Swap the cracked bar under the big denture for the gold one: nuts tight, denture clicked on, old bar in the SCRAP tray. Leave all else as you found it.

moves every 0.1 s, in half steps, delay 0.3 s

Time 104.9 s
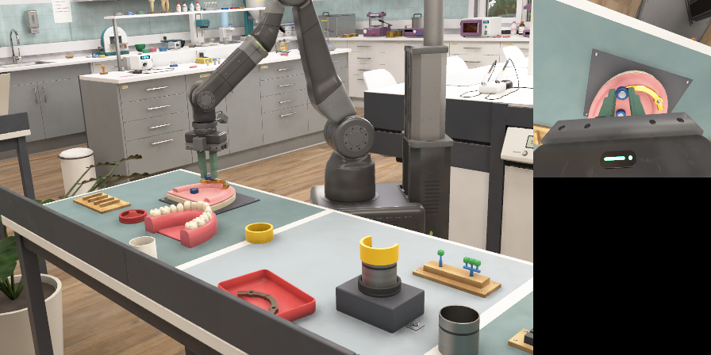C516 R451622667500600500590500456022e514495662

R502500500500500500510
hold
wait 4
R500500500500492500500
R500500500500450500500
R502498500500406500500
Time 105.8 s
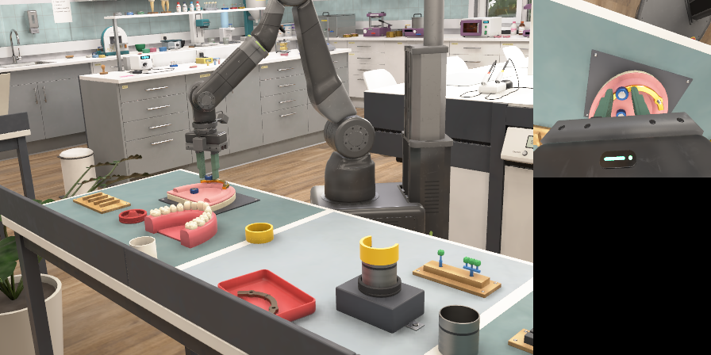C516 R451622667500600500589500454032e514495662

R502498500500388500500
R502498500500384500500
R502500500500384500500
R502500500500384500500
R500498500500384500500
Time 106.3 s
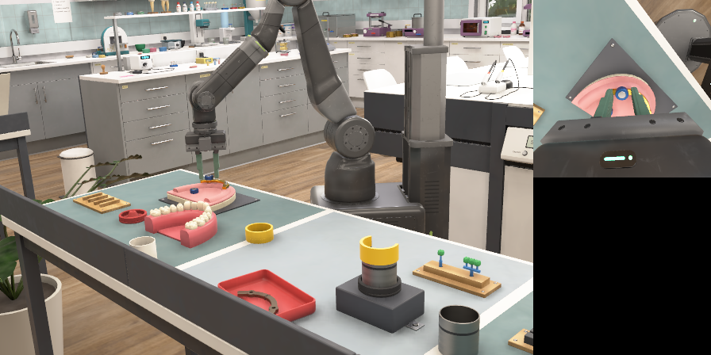C516 R451622667500600500600500501032e514495662

R500498500500384500500
R502500500500384500500
R502500500500384500500
R502498500500384500500
R502498500500384500500
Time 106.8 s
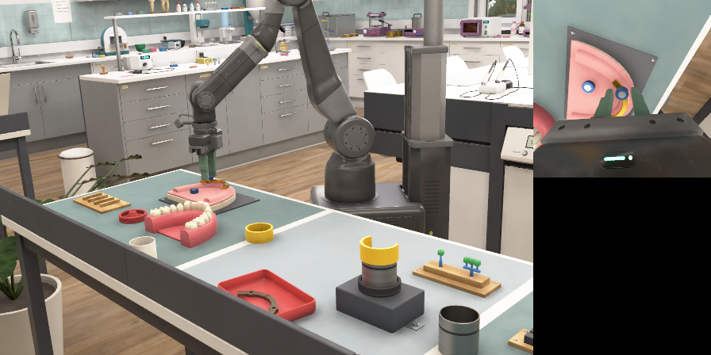C516 R451622667500600500533500595032e514495662

R502500500500384500500
R500500500500384500500
R500498500500384500500
R502498500500382500500
R502500500500382500500
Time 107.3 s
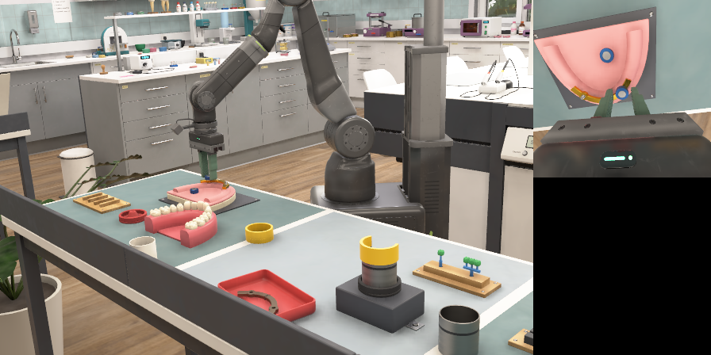C516 R451622667500600500429500571032e514495662

R502500500500384500500
R502500500500384502500
R502498500500384502500
R502498500500384500500
R500498500500392500468
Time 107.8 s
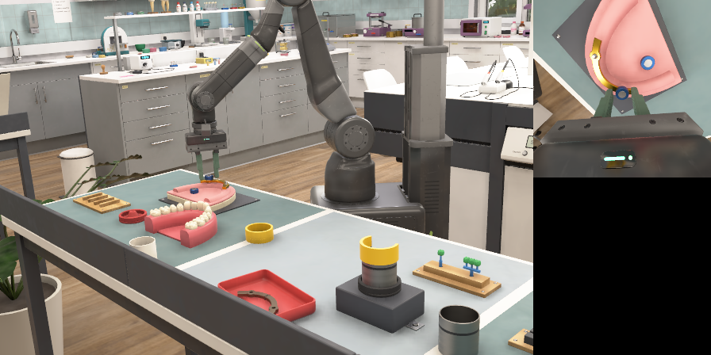C516 R451622667501600500406500467032e513495662

R502500500500434500500
R502500500500478500500
hold
R502500500500508500500
R502500500500550500500
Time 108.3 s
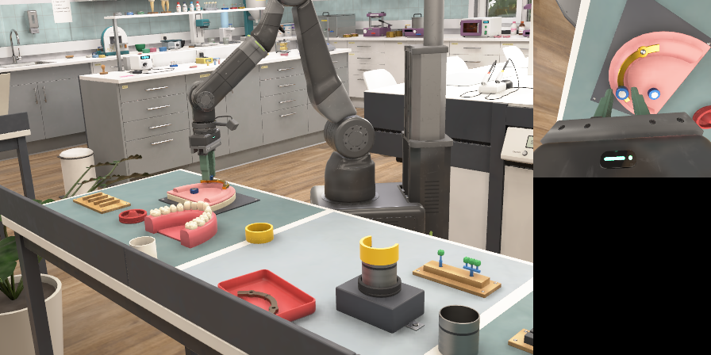C516 R451622667500600500472500404026e514495662

R502500500500594500500
R501500502500612500500
R501500502500616500500
R501500502500618500500
R502500500500616500500
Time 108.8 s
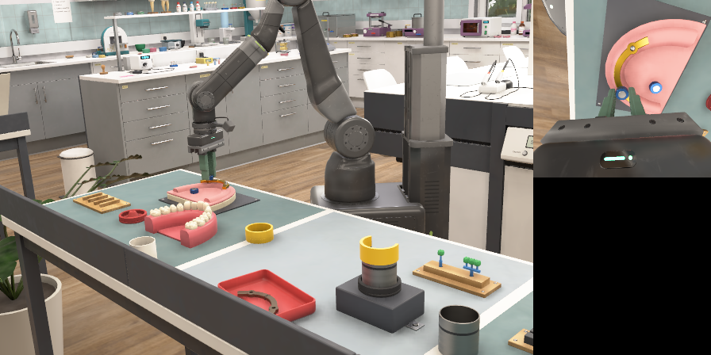C516 R451622667500600500440500420022e514495662

R502500500500616500500
R502500500500616500500
R501500502500616500500
R501500502500616500500
R501500502500616500500
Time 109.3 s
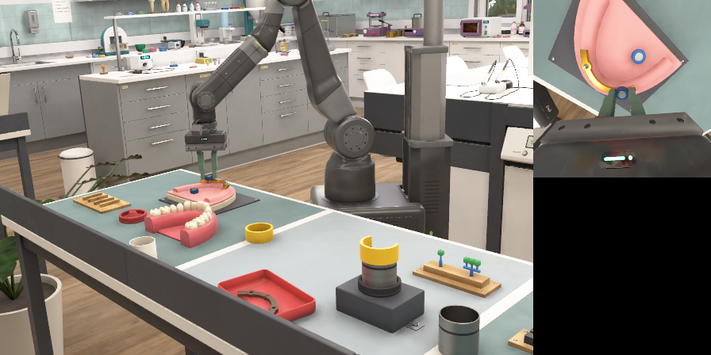C516 R451622667500600500402500519022e514495662

R502500500500616500500
R502500500500618500500
R502500500500618500500
R501500502500616500500
R501500502500616500500
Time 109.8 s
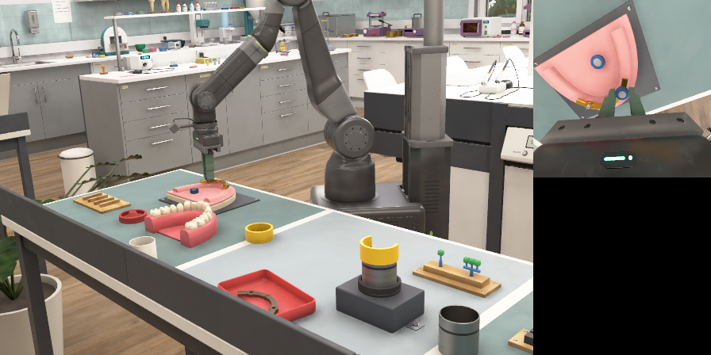C516 R451622667500600500473500596022e514495662

R501500502500616500500
R502500500500616500500
R502500500500616500500
R502500500500616500500
R501500502500618500500
